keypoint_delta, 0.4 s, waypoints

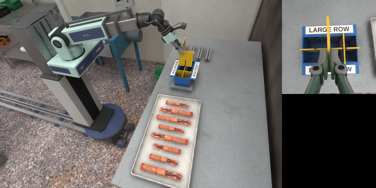R 145 581 837, 52 83 -21, -36 0 -93, 3. Base. Camera 799, -11 73 67, 99 15 0

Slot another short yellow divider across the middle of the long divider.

R501556499497499496501499504
